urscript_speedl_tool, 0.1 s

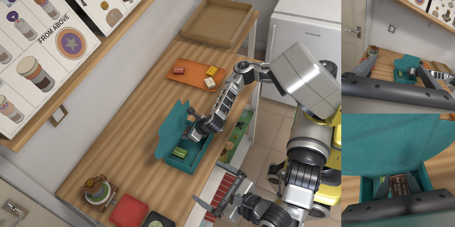R -110 1100 715, -60 73 33, 49 1 87, 41. L -21 810 352, -73 23 64, 63 -16 76, 110. Base. Camera 1203, -13 79 60, 99 16 0

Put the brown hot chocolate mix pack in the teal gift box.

speedl(in_tool([-0.035, 0.001, 0.116, 0.00, 0.00, 0.00]), a=5) # right
rq_move(171) # right
speedl(in_tool([0.000, 0.000, 0.000, 0.00, 0.00, 0.00]), a=5) # left
rq_move(0) # left
set_base([0.000, 0.000, 0.00])
